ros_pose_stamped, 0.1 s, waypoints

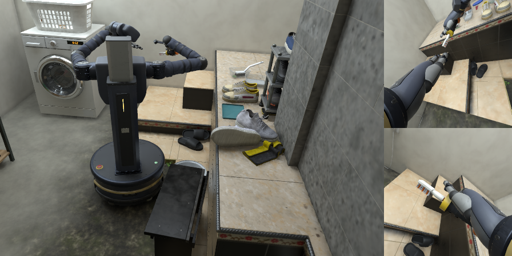R 516 -380 834, 17 -11 -98, 89 -41 20, 0, tips 65 96 78, 21 44 89, 5 39 83, -11 37 78, -29 43 69. L 541 -56 856, -10 -17 -98, -26 96 -14, 30, tips 55 -104 75, 27 -143 97, 4 -153 102, -18 -145 98, -40 -123 85. Base. Camera -1691 -49 1564, 83 -20 -53, -20 -98 6
right_pose: {position: {x: 0.5156, y: -0.3796, z: 0.8336}, orientation: {x: 0.838, y: 0.536, z: 0.041, w: 0.093}}
right_gripper: {position: 0.0000}
right_thumb: {thumb_x: 0.0650, thumb_y: 0.0965, thumb_z: 0.0778}
right_index: {index_x: 0.0210, index_y: 0.0437, index_z: 0.0887}
right_middle: {middle_x: 0.0046, middle_y: 0.0388, middle_z: 0.0832}
right_ring: {ring_x: -0.0111, ring_y: 0.0374, ring_z: 0.0779}
right_little: {little_x: -0.0288, little_y: 0.0426, little_z: 0.0689}
left_pose: {position: {x: 0.5410, y: -0.0561, z: 0.8563}, orientation: {x: 0.127, y: -0.987, z: 0.077, w: 0.061}}
left_gripper: {position: 0.0295}
left_thumb: {thumb_x: 0.0551, thumb_y: -0.1037, thumb_z: 0.0746}
left_index: {index_x: 0.0265, index_y: -0.1434, index_z: 0.0970}
left_middle: {middle_x: 0.0044, middle_y: -0.1531, middle_z: 0.1021}
left_ring: {ring_x: -0.0179, ring_y: -0.1451, ring_z: 0.0975}
left_little: {little_x: -0.0398, little_y: -0.1227, little_z: 0.0850}
base: {forward: 0.0000, left: 0.0000, turn_left: 0.000}

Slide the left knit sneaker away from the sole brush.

right_pose: {position: {x: 0.4754, y: -0.4444, z: 0.8351}, orientation: {x: 0.858, y: 0.490, z: 0.015, w: 0.153}}
right_thumb: {thumb_x: 0.0641, thumb_y: 0.0954, thumb_z: 0.0800}
right_index: {index_x: 0.0211, index_y: 0.0421, index_z: 0.0821}
right_middle: {middle_x: 0.0046, middle_y: 0.0388, middle_z: 0.0771}
right_ring: {ring_x: -0.0111, ring_y: 0.0374, ring_z: 0.0729}
right_little: {little_x: -0.0288, little_y: 0.0429, little_z: 0.0674}
left_pose: {position: {x: 0.5407, y: -0.0562, z: 0.8561}, orientation: {x: 0.127, y: -0.987, z: 0.077, w: 0.061}}
left_thumb: {thumb_x: 0.0558, thumb_y: -0.1038, thumb_z: 0.0747}
left_index: {index_x: 0.0266, index_y: -0.1431, index_z: 0.0972}
left_middle: {middle_x: 0.0040, middle_y: -0.1523, middle_z: 0.1027}
left_ring: {ring_x: -0.0178, ring_y: -0.1452, ring_z: 0.0975}
left_little: {little_x: -0.0398, little_y: -0.1227, little_z: 0.0849}
base: {forward: 0.0001, left: 0.0000, turn_left: 0.000}
